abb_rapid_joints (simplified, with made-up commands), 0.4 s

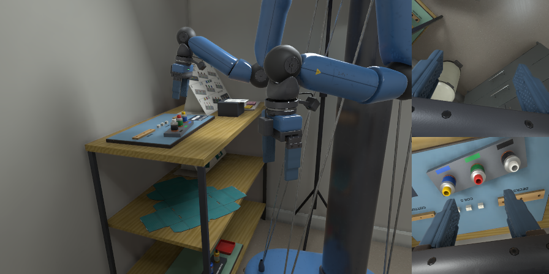R joints 27 2 122 0 -113 9, 417 -386 1026, 17 -8 -98, 59 81 3, 60. L joints 0 -23 129 0 -106 0, 288 215 939, 0 0 -100, 0 100 0, 94. Torso joints 795. Base. Camera 578 749 1200, -21 -93 -30, -97 24 -5
T_ROB_R: MoveAbsJ [27.0,2.2,122.0,0.3,-113.2,9.2], v10, fine, tool0;
T_ROB_R: g_MoveTo 60.4;
T_ROB_L: MoveAbsJ [-0.1,-23.1,129.1,0.0,-106.0,0.1], v10, fine, tool0;
T_ROB_L: g_MoveTo 94.0;
Set_torso [794.7];
Set_base [0.0,0.0,0.0];

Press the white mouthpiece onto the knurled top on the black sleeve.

Stop;
